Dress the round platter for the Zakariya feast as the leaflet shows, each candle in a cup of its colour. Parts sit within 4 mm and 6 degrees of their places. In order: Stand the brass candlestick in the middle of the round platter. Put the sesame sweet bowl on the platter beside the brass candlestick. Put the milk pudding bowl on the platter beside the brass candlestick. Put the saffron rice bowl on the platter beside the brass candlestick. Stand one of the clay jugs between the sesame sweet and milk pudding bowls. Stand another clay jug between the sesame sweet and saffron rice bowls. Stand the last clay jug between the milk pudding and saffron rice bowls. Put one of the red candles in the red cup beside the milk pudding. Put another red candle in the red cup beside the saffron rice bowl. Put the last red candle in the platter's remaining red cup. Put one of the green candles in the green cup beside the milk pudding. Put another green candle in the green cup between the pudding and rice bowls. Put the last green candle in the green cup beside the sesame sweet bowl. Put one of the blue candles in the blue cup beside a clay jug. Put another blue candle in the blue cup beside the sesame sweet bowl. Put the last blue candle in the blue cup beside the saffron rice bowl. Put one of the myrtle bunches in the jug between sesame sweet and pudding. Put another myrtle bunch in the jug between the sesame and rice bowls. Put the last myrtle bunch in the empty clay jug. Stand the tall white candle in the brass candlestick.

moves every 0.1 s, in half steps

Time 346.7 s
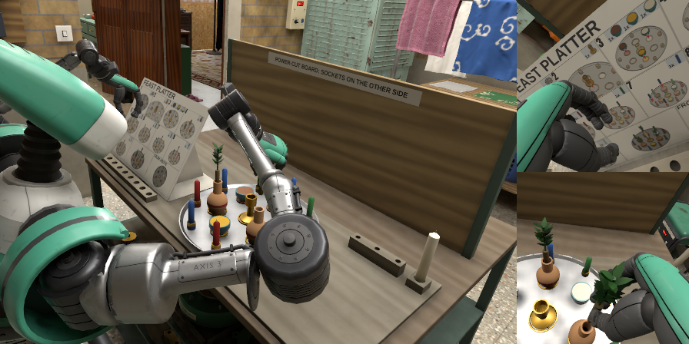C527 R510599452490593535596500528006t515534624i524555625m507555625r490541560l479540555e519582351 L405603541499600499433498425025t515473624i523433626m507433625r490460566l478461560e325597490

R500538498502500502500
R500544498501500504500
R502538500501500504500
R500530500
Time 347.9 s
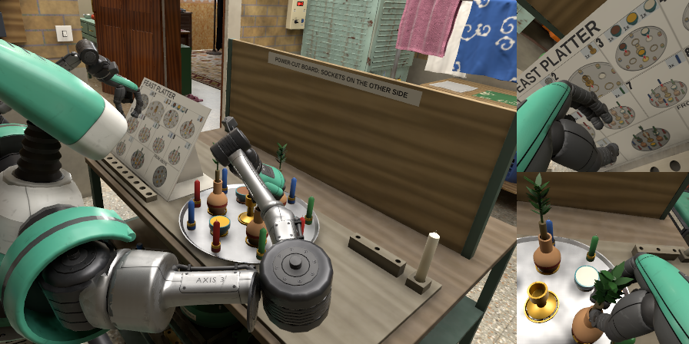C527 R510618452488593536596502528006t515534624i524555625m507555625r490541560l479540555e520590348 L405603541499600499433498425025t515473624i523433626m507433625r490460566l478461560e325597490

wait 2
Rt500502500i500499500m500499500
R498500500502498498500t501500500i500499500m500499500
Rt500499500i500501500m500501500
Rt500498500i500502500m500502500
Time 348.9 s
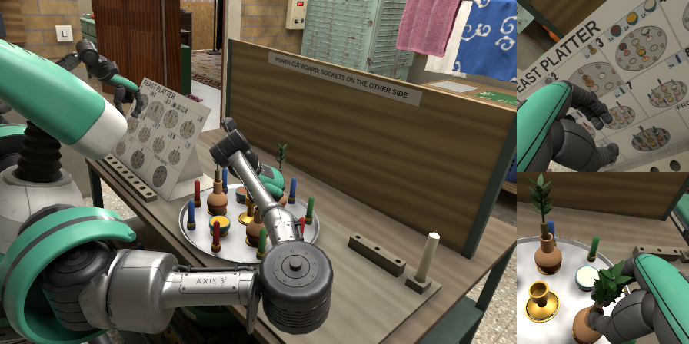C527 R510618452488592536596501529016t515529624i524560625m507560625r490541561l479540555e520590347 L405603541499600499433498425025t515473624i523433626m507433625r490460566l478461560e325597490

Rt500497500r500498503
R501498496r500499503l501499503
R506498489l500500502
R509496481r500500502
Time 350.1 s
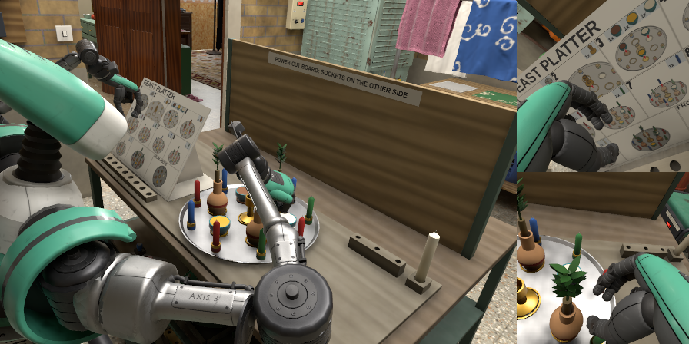C527 R515617443488592537596501529026t515526624i524567625m507567626r490540566l478539560e519591337 L405603541499600499433498425025t515473624i523433626m507433625r490460566l478461560e325597490

hold
hold
R515496496498500500500t500496500i500504500m500504500
R532494491496500499500
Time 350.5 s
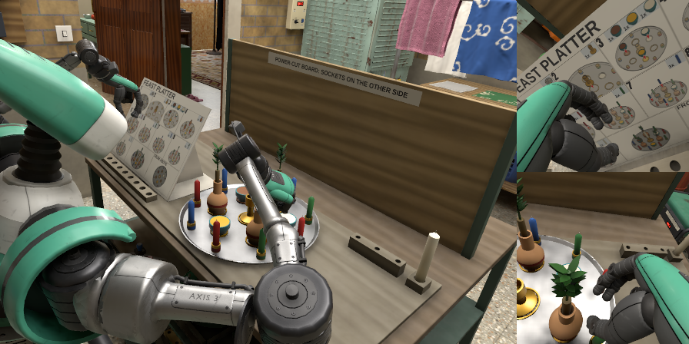C527 R516617443488593536596501529027t515526624i524568625m507568626r490540566l478539560e519591336 L405603541499600499433498425025t515473624i523433626m507433625r490460566l478461560e325597490

R555492487496500499500
R574490482494500497500
R589488479492500497500
R595486476490500496500e496492489
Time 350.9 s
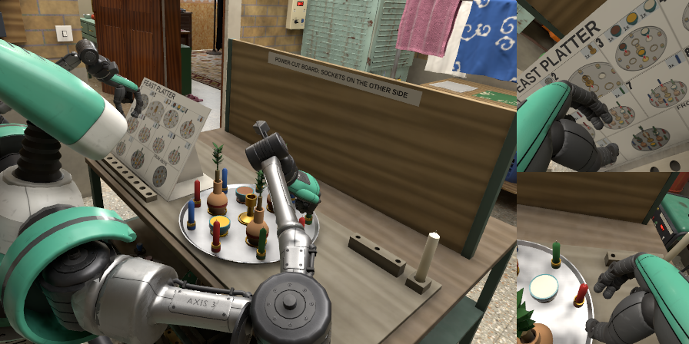C527 R529615439489594532596501529034t515522624i524571625m507571626r490540566l478539560e518592333 L405603541499600499433498425025t515473624i523433626m507433625r490460566l478461560e325597490

R597486476489500496500
R597484476487502494500
R597486478485502493500
R599486478485500493500
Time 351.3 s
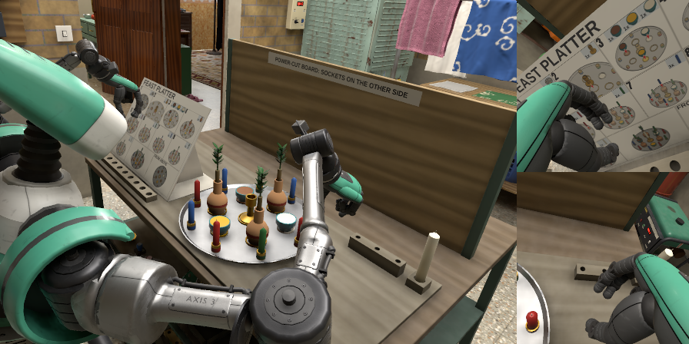C527 R553612433492597522596501528034t515522624i524571625m507571626r490540566l478539560e518590334 L405603541499600499433498425025t515473624i523433626m507433625r490460566l478461560e325597490

R597486478485500495500
R597486476485502493500
R597486478485502493500
R597486478485500493500
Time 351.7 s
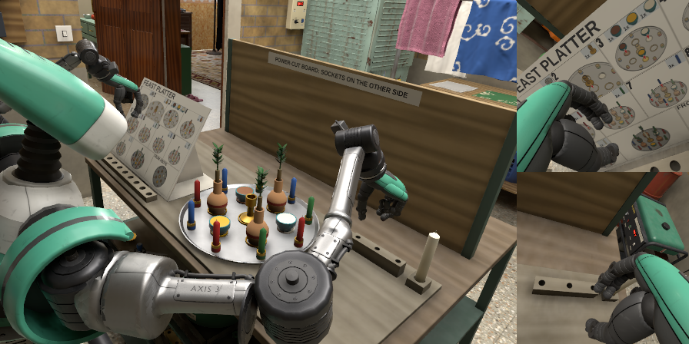C527 R571609428495599512596501528034t515522624i524571625m507571626r490540566l478539560e519588341 L405603541499600499433498425025t515473624i523433626m507433625r490460566l478461560e325597490

R599486478487500494500
R597486478491500494500
R589488479493500495500
R578494481493502495500
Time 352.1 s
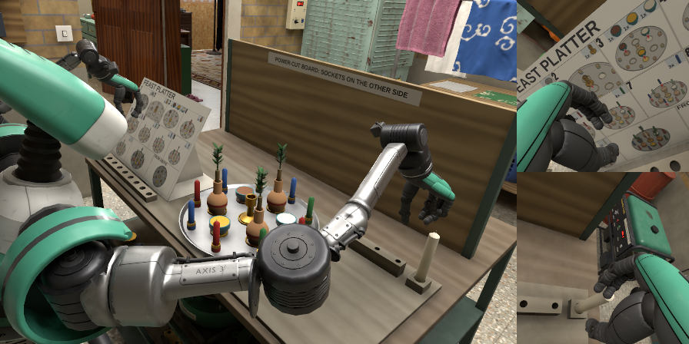C527 R595607422498600503596501529034t515522624i524571625m507571626r490540566l478539560e520585352 L405603541499600499433498425025t515473624i523433626m507433625r490460566l478461560e325597490

R557500487
R534506494496500497500
R516506499498500498500
hold
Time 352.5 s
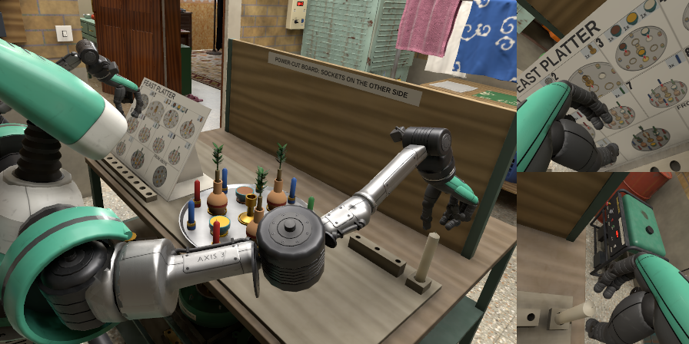C527 R604608420499600500596501528034t515522624i524571625m507571626r490540566l478539560e519584360 L405603541499600499433498425025t515473624i523433626m507433625r490460566l478461560e325597490

hold
hold
R500512500
R500528500
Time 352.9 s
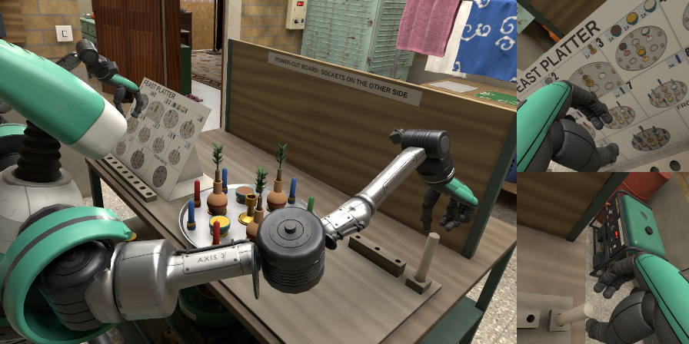C527 R604609420500600500596500528034t515522624i524571625m507571626r490540566l478539560e519585360 L405603541499600499433498425025t515473624i523433626m507433625r490460566l478461560e325597490

R500544498
R500552498t500504500i500497500m500497500
R500556498t500506500i500495500m500494500
R498552500i500495500
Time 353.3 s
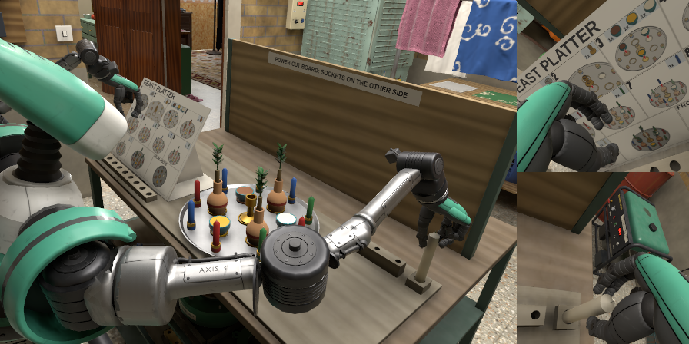C527 R604621420500600500596500528026t515526624i524567625m507567626r490540566l478539560e520590356 L405603541499600499433498425025t515473624i523433626m507433625r490460566l478461560e325597490

R498542500t500505500i500495500m500494500
R500532500t500504500i500495500m500494500
R500516500t500504500i500495500m500494500
Rt500504500i500494500m500494500
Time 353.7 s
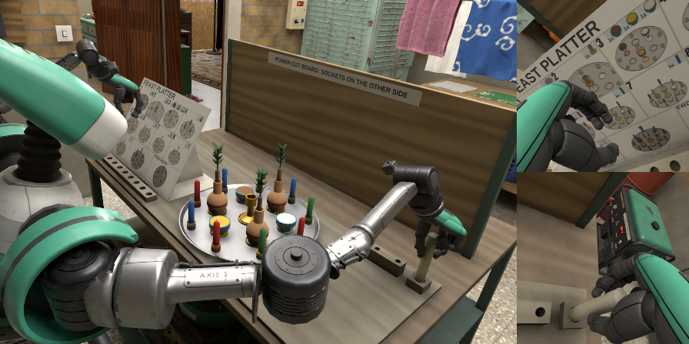C527 R604626420500600500596500528017t515530625i524562626m507562626r490540566l478539560e521593354 L405603541499600499433498425025t515473624i523433626m507433625r490460566l478461560e325597490

Rt500499500i500494500m499500500
Rt500504499i499498499m499497499
Rt501511497i499497498m499495497r500501499l501500498
Rt501516496i498496498m500493497r500500497
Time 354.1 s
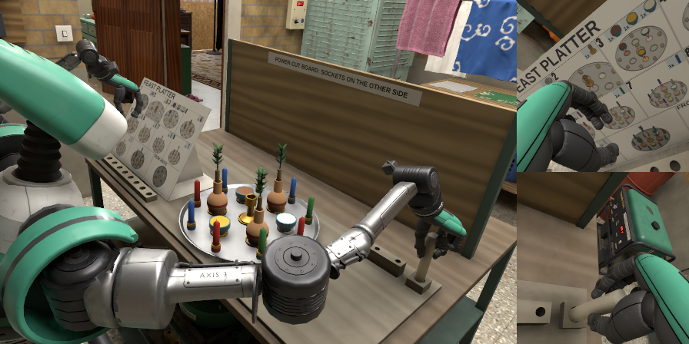C527 R604626420500600500596500528015t515530625i524560625m506560625r490540565l479539559e521593354 L405603541499600499433498425025t515473624i523433626m507433625r490460566l478461560e325597490

R500498500t501514496l501500497
R500484500i499494498r500500497
R500466500500498498500r500500497l501500497
R495448503500496498500
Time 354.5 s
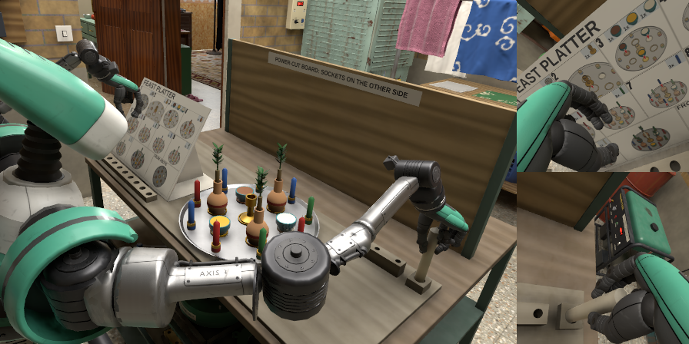C527 R604622420500600500596500529014t516531624i524560625m506560626r490540561l479539556e521592354 L405603541499600499433498425025t515473624i523433626m507433625r490460566l478461560e325597490

R487440506500494500500r500500497l500501498
R471440513500494500500r500501497l500500498
R455444525500494500500t500513496m499493497l500500498
R437454534500492500500t500515496i499493498m499492497r500501498l500501498
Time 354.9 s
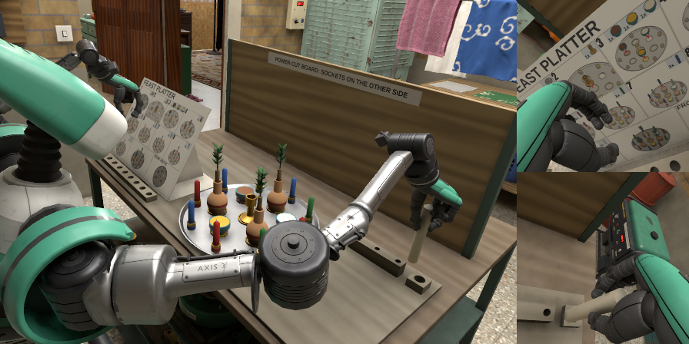C527 R596610424500600500594500533014t516531624i524560625m506560626r490541558l479539553e520587354 L405603541499600499433498425025t515473624i523433626m507433625r490460566l478461560e325597490

R422464544500490500500t500513496i499494498m500493497r500501498l500501498e497484483
R413472548500488500500
R410480550500486502500t501515496i498493498m500492497r500501499l500501499
R410480552500484502500t501517495i498492498
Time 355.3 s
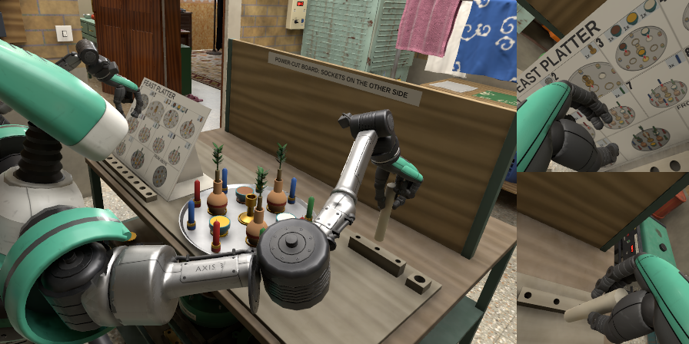C527 R578604435501600500591499542014t516531624i524560625m506560626r490542557l478541551e519584352 L405603541499600499433498425025t515473624i523433626m507433625r490460566l478461560e325598490

R408482551500484502500t501517494m499491496r499501499l500501499
R406480551502484500500r499501499
R408482551502482500500i499491497
R408482549500482502500
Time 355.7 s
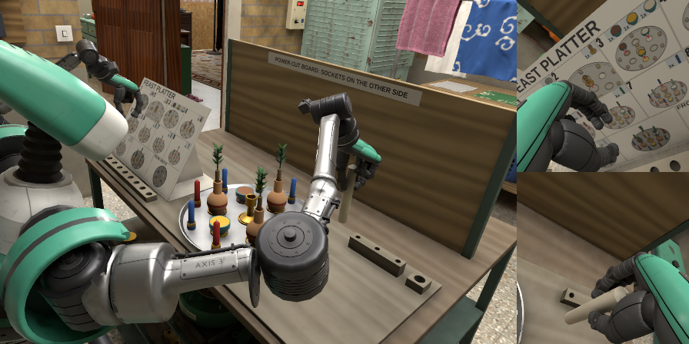C527 R558600446501600501585499553014t516532624i524560626m506560626r490542556l478542551e519583354 L405603541499600499433498425025t515473624i523433626m507433625r490460566l478461560e325598490

R408482551500482502500t500514496i499493497m500492496r500501500
R410482552500482502500t500511497i498494498m500493497
R410482552500482500500
R408480551500484500500
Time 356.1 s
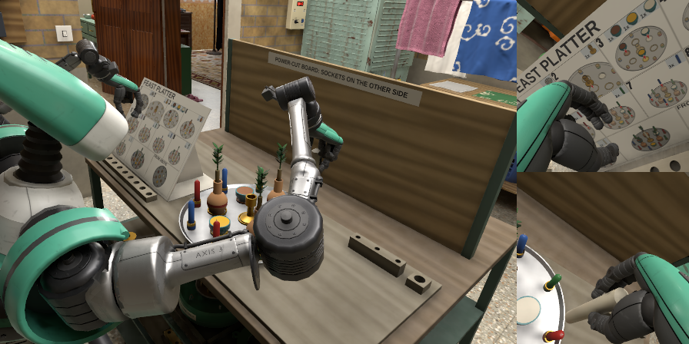C527 R538597458501600501577499564014t515531624i524560625m506560625r490543556l478542551e518580360 L405603541499600499433498425025t515473624i523433626m507433625r490460566l478461560e325598490

R408480549500486500500i499494498
R408482549500486500500e484478544
R408486551500486502500e480474545
R413492548500488502500e482484546
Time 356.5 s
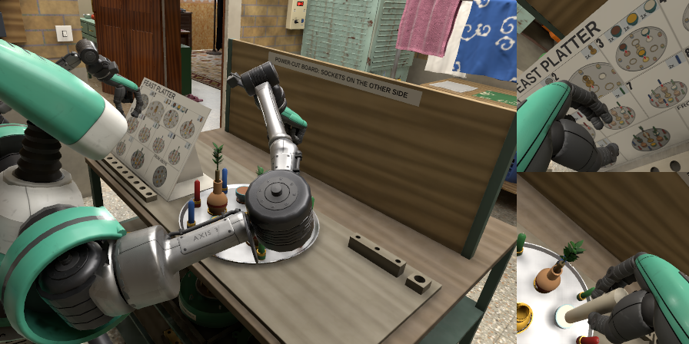C527 R518593469500600500570500571014t515531624i524560625m506560625r490543556l478542551e515575370 L405603541499600499433498425025t515473624i523433626m507433625r490460566l478461560e325597490

R421502546500492500500e482492544
R437516536502494500500
R453532527500494500500
R471534515
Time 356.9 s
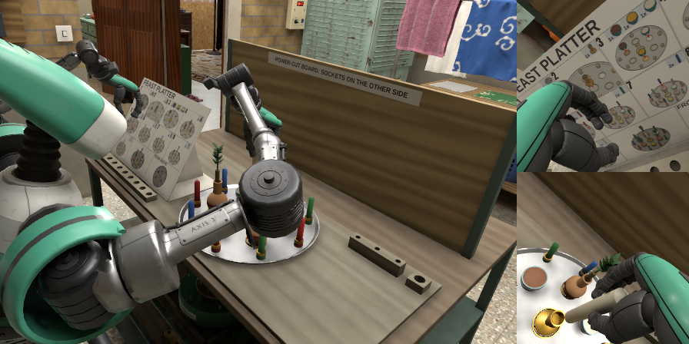C527 R505598476500600500566500575014t515531624i524560625m506560625r490543556l478542551e512575378 L405603541499600499433498425025t515473624i523433626m507433625r490460566l478461560e325597490

R487530506502496500500
R496518501
hold
hold
hold
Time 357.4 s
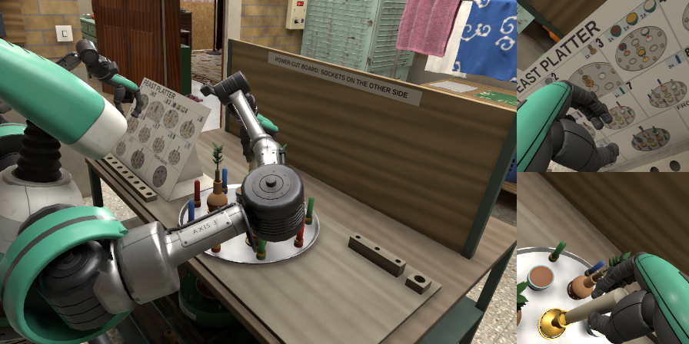C527 R505601476500600501565499576014t515531624i524560625m506560625r490543556l478542551e513577378 L405603541499600499433498425025t515473624i523433626m507433625r490460566l478461560e325597490

R502514498500500502500
R502526498
R502524498500500502500
R500514500
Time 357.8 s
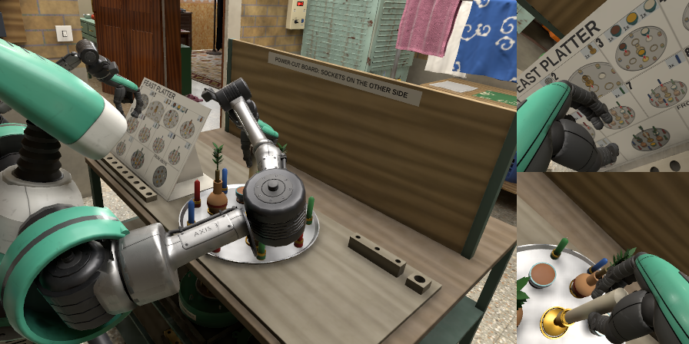C527 R505605476499600501565500576014t515531624i524560625m506560625r490543556l478542551e514579377 L405603541499600499433498425025t515473624i523433626m507433625r490460566l478461560e325597490

R498512500
R498514500
R500522500
R500526500
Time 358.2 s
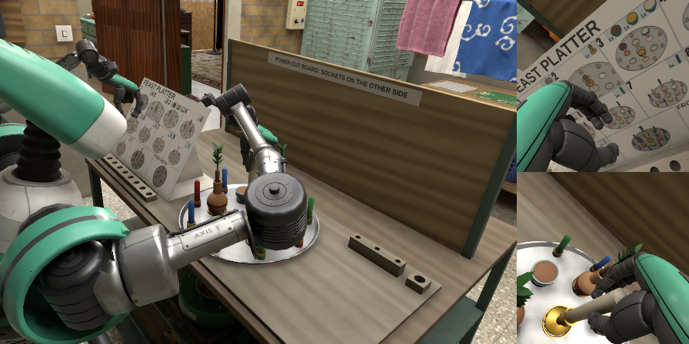C527 R505608476499600501565500576014t515531624i524560625m506560625r490543556l478542551e514580377 L405603541499600499433498425025t515473624i523433626m507433625r490460566l478461560e325597490

R500520498
R500510498t499512496
hold
hold
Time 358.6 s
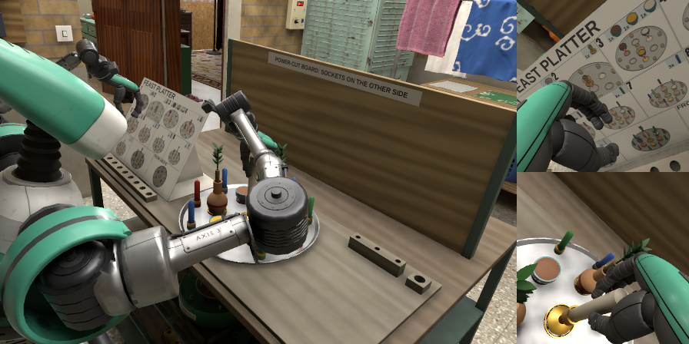C527 R505612476499600501565500576014t515531624i524560625m506560625r490543556l478542551e515582377 L405603541499600499433498425025t515473624i523433626m507433625r490460566l478461560e325597490

hold
Rt500506498i500497499m500497499
R500498500500498500500t501500500i500501500m500499500
Rt500499500m500501500
